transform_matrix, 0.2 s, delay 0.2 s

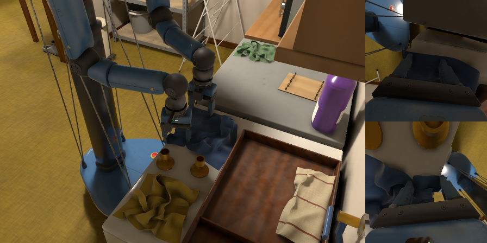R 415 -187 864, 0 0 -100, -93 -38 0, 68. L 424 -8 863, 0 0 -100, 100 0 0, 68. Base. Camera 770 -835 1610, -34 66 -67, 89 46 0
right matrix: 0.378 -0.926 0.004 0.415 -0.926 -0.378 0.002 -0.187 0.000 -0.005 -1.000 0.864; gripper: 0.068
left matrix: -0.001 1.000 0.001 0.424 1.000 0.001 0.002 -0.008 0.002 0.001 -1.000 0.863; gripper: 0.068
base: 0.000 0.000 0.000

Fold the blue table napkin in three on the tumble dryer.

right matrix: 0.378 -0.926 -0.003 0.406 -0.926 -0.378 0.000 -0.191 -0.002 0.003 -1.000 0.864
left matrix: -0.001 1.000 0.001 0.414 1.000 0.001 0.002 -0.006 0.002 0.001 -1.000 0.864
